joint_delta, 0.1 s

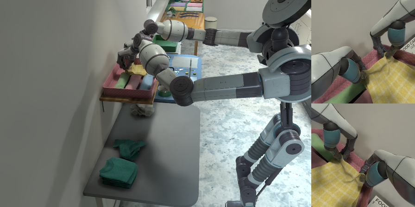R joints 82 49 -54 79 70 -60 9, 883 -344 1140, 10 11 -99, 96 27 12, 0, tips 23 51 151, 31 69 154, 6 68 153. L joints 89 2 -64 66 38 -70 45, 884 -219 1142, 10 -11 -99, -96 25 -12, 0, tips 23 -51 151, 30 -70 154, 6 -67 152. Torso joints 536. Base. Camera 456 1285 1892, 13 -82 -56, -99 -15 -1

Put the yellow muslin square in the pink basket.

R503494496487501504494500t502525489i498481492m500493496 L500497501486501508493500t503475489i499519492m501504498 B500500500
